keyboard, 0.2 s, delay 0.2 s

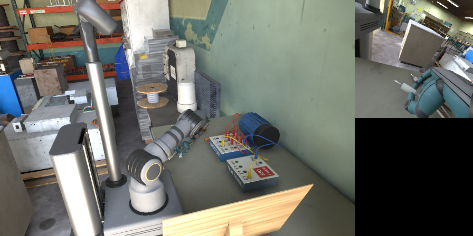R -22 734 1138, -8 94 -33, -97 0 23, 1, tips 15 28 90, 15 47 91, 5 38 52. Base. Camera 764, -2 41 91, 100 6 0

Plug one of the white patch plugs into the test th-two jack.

> d26 r26 s42 i7 e7 l3 x1 thumb 1 5 -3 index 1 -5 -4
